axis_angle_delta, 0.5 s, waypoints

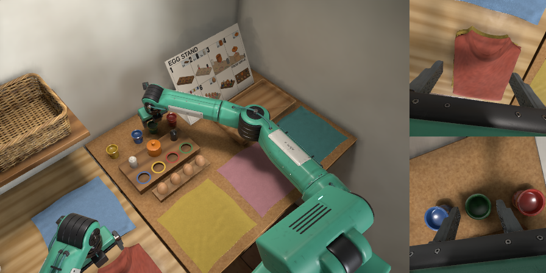R 864 -183 70, 31 -5 -95, -17 -98 0, 60. L 477 281 169, -1 0 -100, 0 -100 0, 110. Base. Camera 90 266 1070, 44 -43 -79, -69 -72 1

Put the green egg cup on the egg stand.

right position: 0.4 -0.1 -2.5; rotation: 0.17 0.98 -0.02 0.5
left position: 0.0 0.0 0.0; rotation: -0.35 -0.93 0.05 0.4
